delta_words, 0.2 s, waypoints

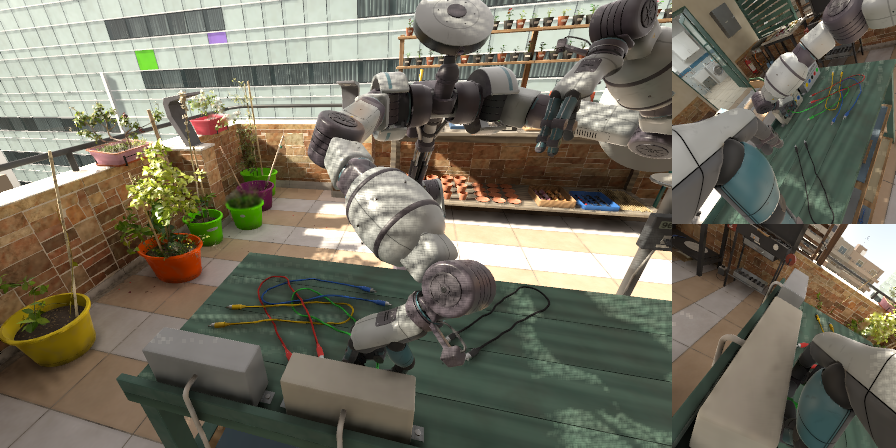R 51 525 369, -1 100 -3, -94 0 34, 0, tips 23 45 132, 27 69 135, 9 56 78. L 489 175 692, 1 100 0, 77 -1 64, 119, tips 22 14 152, 30 -130 154, 6 -130 154. Base. Camera 568, -2 47 88, 100 4 0

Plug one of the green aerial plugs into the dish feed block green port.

R near 12 tipaway 0t506522489i506476482m500500500 L down 1 near 2 tipaway 0
